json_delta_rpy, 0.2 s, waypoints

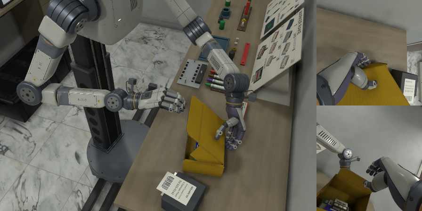R 440 -160 238, 82 29 -50, 47 17 87, 24, tips 15 27 124, 21 67 126, 5 66 125, -12 67 121, -28 68 109. L 615 -119 101, -22 -83 -52, -69 -24 68, 60, tips 15 -9 124, 21 -84 125, 4 -84 125, -13 -85 122, -28 -87 109. Base. Camera 720 -780 986, -34 58 -74, 86 51 0

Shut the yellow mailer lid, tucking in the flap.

{"right": {"position": {"x": 0.0, "y": 0.0, "z": -0.4}, "rotation": {"roll": 0.2, "pitch": 0.0, "yaw": 0.1}, "thumb": {"thumb_x": 0.0, "thumb_y": 0.1, "thumb_z": 0.0}, "index": {"index_x": 0.0, "index_y": -0.1, "index_z": 0.0}, "middle": {"middle_x": 0.0, "middle_y": 0.2, "middle_z": 0.1}, "ring": {"ring_x": 0.0, "ring_y": 0.1, "ring_z": 0.0}, "little": {"little_x": 0.1, "little_y": 0.1, "little_z": 0.0}}, "left": {"position": {"x": -0.4, "y": -0.2, "z": 0.0}, "thumb": {"thumb_x": -0.9, "thumb_y": 0.4, "thumb_z": 0.0}, "middle": {"middle_x": 0.1, "middle_y": 0.2, "middle_z": -0.4}, "ring": {"ring_x": 0.1, "ring_y": 0.0, "ring_z": 0.2}, "little": {"little_x": 0.1, "little_y": 0.0, "little_z": 0.0}}, "base": {"forward": 0.0, "left": -0.2, "turn_left": 0.0}}
